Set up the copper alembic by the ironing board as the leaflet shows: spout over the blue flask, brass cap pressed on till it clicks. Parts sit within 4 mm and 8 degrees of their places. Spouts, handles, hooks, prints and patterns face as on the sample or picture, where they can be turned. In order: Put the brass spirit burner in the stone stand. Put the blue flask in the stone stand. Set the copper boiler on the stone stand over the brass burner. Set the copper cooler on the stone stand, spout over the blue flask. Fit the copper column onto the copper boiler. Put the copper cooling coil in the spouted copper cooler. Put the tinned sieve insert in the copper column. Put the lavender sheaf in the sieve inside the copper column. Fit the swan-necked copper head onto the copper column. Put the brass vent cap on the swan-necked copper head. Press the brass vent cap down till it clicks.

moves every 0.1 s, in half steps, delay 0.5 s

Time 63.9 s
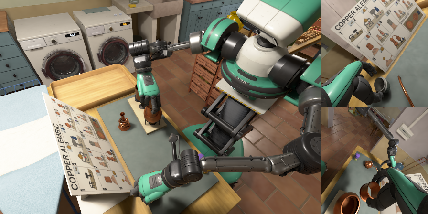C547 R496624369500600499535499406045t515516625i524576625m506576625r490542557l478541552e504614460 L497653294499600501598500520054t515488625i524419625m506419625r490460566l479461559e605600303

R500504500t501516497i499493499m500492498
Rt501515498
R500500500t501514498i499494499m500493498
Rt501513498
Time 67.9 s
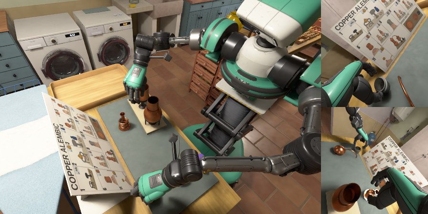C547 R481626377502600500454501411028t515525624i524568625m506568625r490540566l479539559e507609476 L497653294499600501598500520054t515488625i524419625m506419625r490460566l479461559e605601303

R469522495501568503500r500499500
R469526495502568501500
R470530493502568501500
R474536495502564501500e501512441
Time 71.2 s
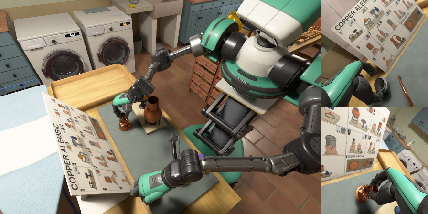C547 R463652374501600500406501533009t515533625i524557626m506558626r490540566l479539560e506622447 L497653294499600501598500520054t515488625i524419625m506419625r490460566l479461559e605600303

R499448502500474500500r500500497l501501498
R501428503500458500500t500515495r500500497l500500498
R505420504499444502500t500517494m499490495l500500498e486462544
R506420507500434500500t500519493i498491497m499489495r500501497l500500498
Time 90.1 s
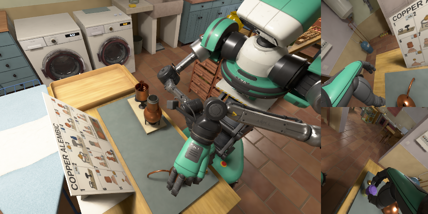C547 R548655328501600499551499414025t515526624i523566625m506567625r490540563l479540556e516632425 L519622296501600501548499588081t515501624i524406625m507406626r490460566l479461559e615576298

R446426554t500507499m500497499r500501498l500501498
R441432561t501508498i500495499
R436442567m500496499r499501498l500501498
R432450570
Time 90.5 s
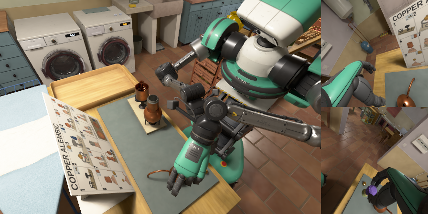C547 R545638331501600499551499414026t516525624i523565625m506566625r490540560l479540554e512626424 L519622296500600501548499588081t515501624i524406625m507406626r490460566l479461559e615576298

R430458571i499495499
R427462572502500501500r500501499
R426470574
R426476574
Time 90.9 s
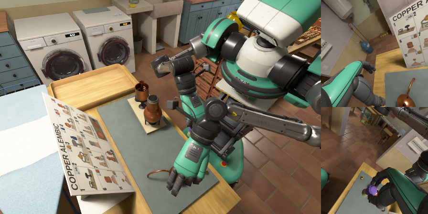C547 R533621342501600499551498414025t515525624i524565625m506567625r490541558l478541552e506619431 L519622296500600501548499588081t515501624i524406625m507406626r490460566l479461559e615577298

R426484574
R428490570
R444500555
R460508539
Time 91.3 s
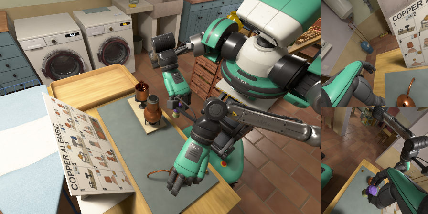C547 R520612356501600499551498414025t516525624i524565625m506566625r490542557l478542551e503615443 L519622296500600501548499588081t515501624i524406625m507406626r490460566l479461559e615577298

R478512523
R491512509
R499510502
hold
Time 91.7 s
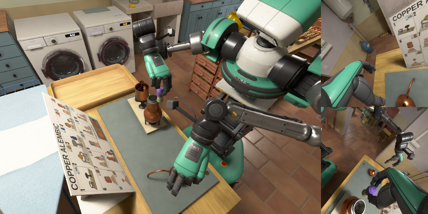C547 R502607374501600499551498414025t516525624i524565625m506566625r490542556l478542551e502612455 L519622296500600501548499588081t515501624i524406625m507406626r490460566l479461559e615577298

R500502500
hold
hold
hold
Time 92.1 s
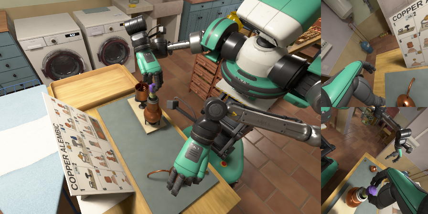C547 R497610380501600499551499414025t516525624i524565625m506566625r490542556l478542551e503612460 L519622296500600501548499588081t515501624i524406625m507406626r490460566l479461559e615577298

hold
R500500500499500497500
R500502500
R502504501499500497500
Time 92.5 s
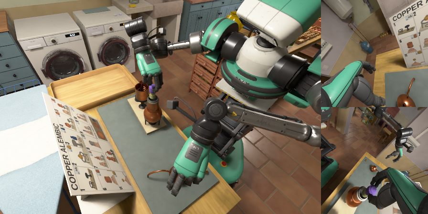C547 R496610380501600499551499414025t516525624i524565625m506566625r490542556l478542551e503613461 L519622296501600501548499588081t515501624i524406625m507406626r490460566l479461559e615577298

R502504501
R500504500
R500504500
R502504501
R501504503
R499508502
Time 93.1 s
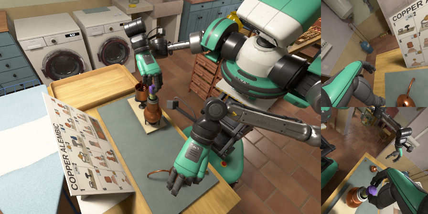C547 R497611380502600499551498414025t516525624i524565625m506566625r490542556l478542551e504613461 L519622296501600501548499588081t515501624i524406625m507406626r490460566l479461559e615577298

R500514500
R503524499
R503530499
R500532500
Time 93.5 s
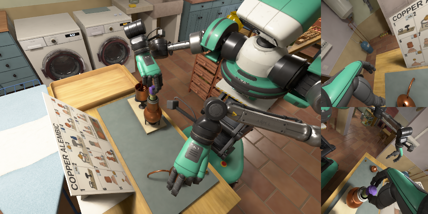C547 R497612380503600499551497414025t516525624i524565625m506566625r490542556l478542551e504614462 L519622296501600501548499588081t515501624i524406625m507406626r490460566l479461559e615577298

R500530500
R502524501
R502516501t501506499i499496499m500497499
R500510500t500502500i500499500m500499500
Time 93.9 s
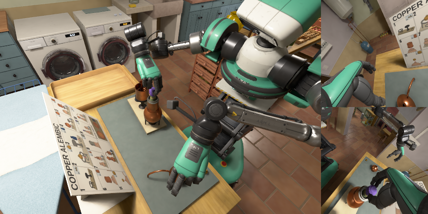C547 R497615380503600499551498414025t516525624i524565625m506566625r490542556l478542551e505615463 L519622296500600501548499588081t515501624i524406625m507406626r490460566l479461559e615577298

Rt500499500i500501500m500501500
R500502500t500499500i500501500m500502500
Rt500498500i500502500m500502500
Rt500498500i500503500m500503500
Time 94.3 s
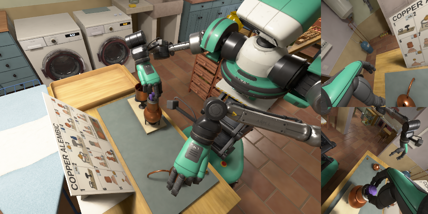C547 R497622380503600499551498414025t516525624i524565625m506566625r490542556l478542551e506617465 L519622296501600501548499588081t515501624i524406625m507406626r490460566l479461559e615577298

Rt500495500i500507500m500506500r500499501l500499501
Rt500496500i500507500r500497503l500500503
Rt500498500m500504500r500498506l500499504
Rl501497504 L499500502
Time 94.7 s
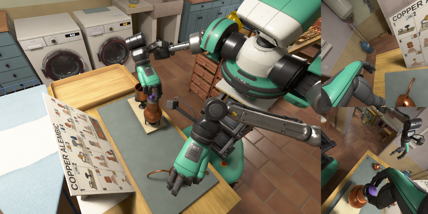C547 R497624380502600499551498414028t515524624i524566626m507567625r490542556l478542551e507618466 L519622296501600501548499588081t515501624i524406625m507406626r490460566l479461559e615577298

R502488501r500500503l501498505 L503508512
R499476502r500500502 L508520526
R491462505r500500502 L513542543
R482450511r500500502l500500502 L517562559e496514500
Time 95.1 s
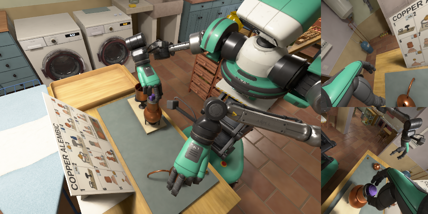C547 R497624380502600499551498414037t515520624i524572626m507573625r490541557l478541552e507618466 L519622296501600501548499588081t515501624i524406625m507406626r490460566l479461559e615577298

R459452527r500500502 L517576559
R434460542r500500502e490464508 L516578551
R419474551e491458520 L510572535
R413482555e493462515 L504556520
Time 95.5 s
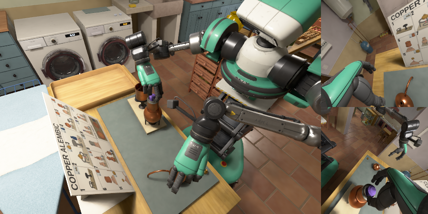C547 R497622380502600499551498414040t515520624i524574626m507574625r490540562l479539557e506617465 L520623298500600501548499588081t515501624i524406625m507406626r490460566l479461559e615577298

R412488556e494462513 L502536510
R413494555e493464506 L502520505
R416500554e493464501 L502512501
R419506551e492468494 L500506500
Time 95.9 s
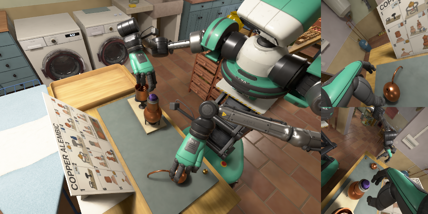C547 R488612385503600498551497414040t515520624i524574626m507574625r490540565l478539560e504611465 L523639310501600501548499588081t515501624i524405625m507406626r490460566l479461559e613582298

R435510541
R454514527
R473512516
R487512509
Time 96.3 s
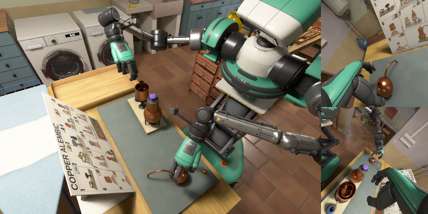C547 R469609397503600498551497414040t515520624i524574626m507574625r490540566l478539560e502603467 L524648313501600501548499588081t515501624i524405625m507406626r490460566l479461559e612586298

R495508502
R498506499
hold
R502500501
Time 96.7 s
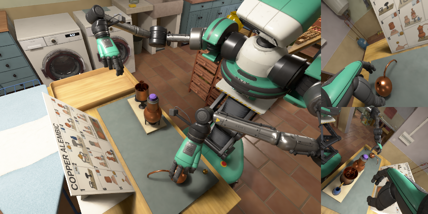C547 R455611407503600498551497414040t515520624i524574626m507574625r490540566l478539560e501599465 L524649313501600501548499588081t515501624i524405625m507406626r490460566l479461559e612587298

hold
hold
hold
hold
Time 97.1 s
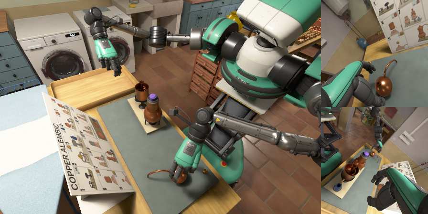C547 R453614408503600499551497414040t515520624i524574626m507574625r490540566l478539560e501599465 L524649313501600501548499588081t515501624i524405625m507406626r490460566l479461559e612587298

Lt500502500i499497500m499498500r500500503l500500501
Lt500506500i498494500m499495500r500500520l501502510
Lt500509499i497494500m498491500r497479547l500494534
Lt500508499i498493499m498490500r497450552l496465547
Lt500505499i499495499r496437534l492436532
Lr500459511l493447511
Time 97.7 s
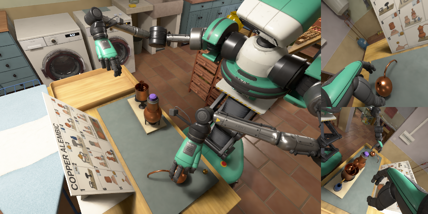C547 R453614408502600499551498414040t515520624i524574626m507574625r490540566l478539560e501599465 L524649313501600501548499588081t515501624i524405625m507406626r490460566l479461559e612587298

Lr501481499l498471496
Lr501490498l500490496
L500502500t500496501i500508501m500504500r500499498l500501501
L500510500t500491501m500510499r500505499l500503501
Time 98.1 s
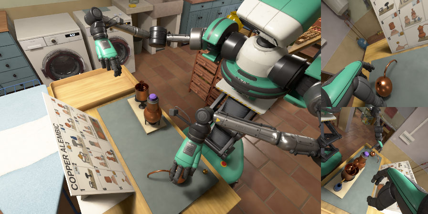C547 R453614408502600499551498414040t515520624i524574626m507574625r490540566l478539560e501599465 L524649313501600501548499588096t515510624i521397625m504396626r487429620l477444604e612587298

L500522500499498502500i500507501m500511500r500509499l500504502
L500534500t500494500i500504500m500505500r500504500
L499540502t500497500r500503500
L499542502t500488501i500507500m500503500e494514504
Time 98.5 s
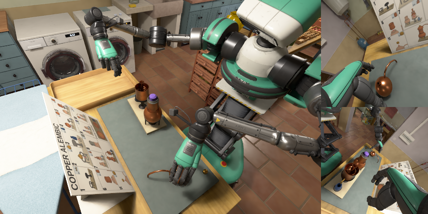C547 R453614408502600499551498414040t515520624i524574626m507574625r490540566l478539560e501599465 L524649313501600501548499588096t515512623i521395624m504394626r487396622l472399604e612587298

L502540501t500499500i500501500m500501500r500501500
L500530500i500499500m500501500
L500520500t500499500i500503500m500503500r500505500l500504501
L502512501t500491500i500510500m500509500r500510500l500509503
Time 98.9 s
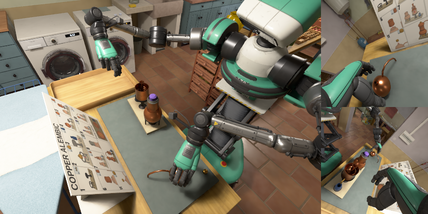C547 R453614408502600499551498414040t515520624i524574626m507574625r490540566l478539560e501599465 L524655313500600500547500588083t515502624i521405626m504404625r487404622l472403606e611589298

L502506501t500488500i500511500m500512500r500512500l500509502
Lt500490500i500499500m500512500r500512500l500509501
Lt500497500i500501500m500499500r500503500l500503500
Lt501483499i500507500m500502499
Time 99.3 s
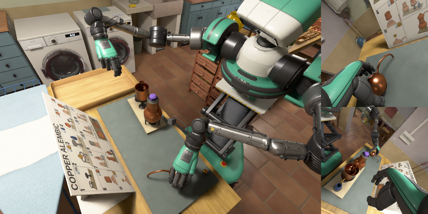C547 R453614408502600499551498414040t515520624i524574626m507574625r490540566l478539560e501599465 L523663313500600500547500588078t515499624i521407626m504406625r487405622l472404607e610592299

Lt501470496i499515499m500506499
Lt502466495i499517499m500510499
Lt502467494i499520498m500513498l500501500
Lt502467494i499521498m501514498r500503500l500503500
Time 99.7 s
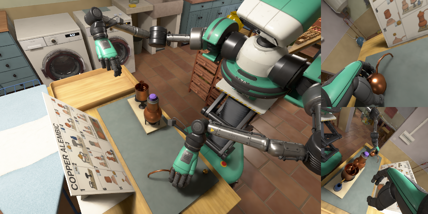C547 R453614408502600499551498414040t515520624i524574626m507574625r490540566l478539560e501599465 L524664313500600500547500588066t515494625i521413626m504413626r487419622l472416609e610593299

L500496500
L500484500500502500500
L499464502500506500500r500504500
L497442507500510500500
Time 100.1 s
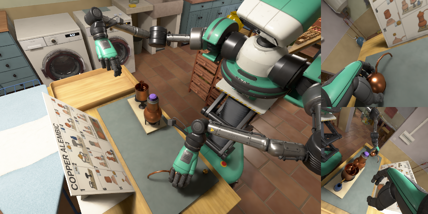C547 R453614408502600499551498414040t515520624i524574626m507574625r490540566l478539560e501599465 L524664313500600500547500588063t515490625i521413626m503411625r487417622l472415609e610593299

L494424517500516500500e509462495
L488408532499524502500e505454498
L484404545499530502500e501456503
L478408558502536501500e495460506
